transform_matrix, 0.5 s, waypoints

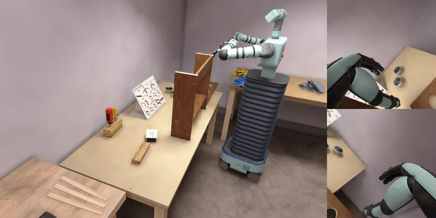R 506 -318 1190, 20 6 -98, 95 24 21, 61, tips 13 3 104, 18 76 106, 4 77 105. L 451 48 1190, 20 0 -98, -98 -3 -20, 62, tips 13 -2 104, 18 -77 105, 4 -76 105. Base. Camera -206 2222 1787, 44 -77 -47, -86 -51 4
right matrix: -0.246 0.948 0.200 0.506 0.969 0.238 0.064 -0.318 0.013 0.209 -0.978 1.190; gripper: 0.061; thumb: 0.013 0.003 0.104; index: 0.018 0.076 0.106; middle: 0.004 0.077 0.105
left matrix: 0.029 -0.978 0.205 0.451 -1.000 -0.029 0.002 0.048 0.004 -0.205 -0.979 1.190; gripper: 0.062; thumb: 0.013 -0.002 0.104; index: 0.018 -0.077 0.105; middle: 0.004 -0.076 0.105
base: 0.000 0.000 0.000

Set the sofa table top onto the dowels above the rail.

right matrix: -0.166 0.985 0.040 0.542 0.986 0.165 0.014 -0.321 0.007 0.042 -0.999 1.001; gripper: 0.062; thumb: 0.013 0.002 0.104; index: 0.018 0.077 0.105
left matrix: 0.114 -0.993 0.041 0.487 -0.994 -0.114 0.004 0.044 0.000 -0.041 -0.999 1.000
